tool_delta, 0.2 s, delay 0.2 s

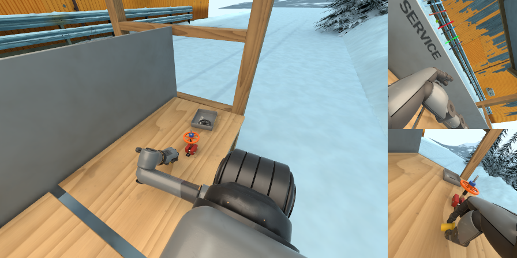R -129 650 498, -4 98 17, 66 -10 75, 4, tips 17 30 123, 25 58 125, 6 44 67, -13 41 59. L -577 77 -137, 18 -10 98, 93 -30 -20, 96, tips 17 13 122, 29 -106 123, 6 -107 125, -18 -107 121. Base. Head -62 41. Camera 705, 0 65 76, 100 0 0

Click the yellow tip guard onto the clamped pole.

R506498497481433469496t502506499i500493498m500501498r500501499 L500500500t500500500 B500500500
